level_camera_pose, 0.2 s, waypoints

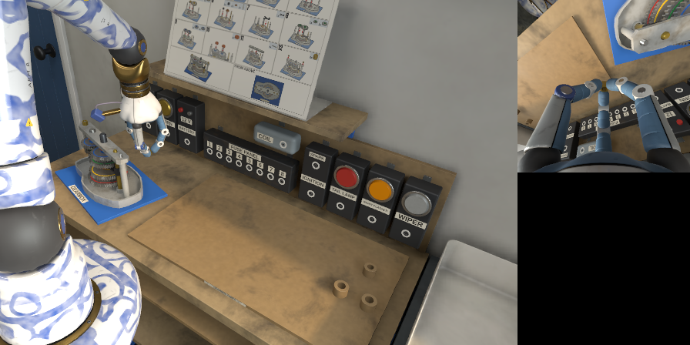R -232 491 829, 6 99 9, 4 -10 99, 9, tips 0 -11 146, 11 7 146, -11 6 146. Base. Camera 685, 4 55 84, 100 -7 0
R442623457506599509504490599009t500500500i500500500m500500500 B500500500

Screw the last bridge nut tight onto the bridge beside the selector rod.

R431621462505599509504490599000t500506498i493496496m508495496
